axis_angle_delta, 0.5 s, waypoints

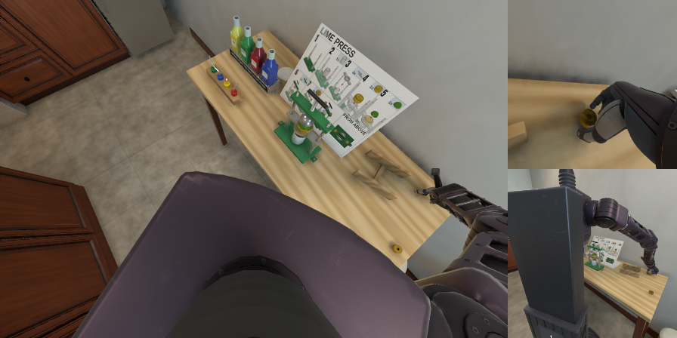R 514 -522 18, 20 9 -98, 40 -92 0, 25, tips 13 13 104, 13 65 105, 5 37 63, -9 34 56, -18 33 50. Base. Camera 98 20 682, 28 15 -95, 45 -89 0

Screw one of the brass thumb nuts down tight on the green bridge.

position: -0.1 0.0 -0.2; rotation: 0.06 0.46 0.89 0.6; gripper: 2.5; thumb: 0.0 0.1 0.0; index: -0.1 0.0 0.0; middle: 0.0 0.0 -0.1; ring: 0.0 -0.1 0.0; little: 0.0 0.0 -0.1
base: 0.0 0.0 0.0
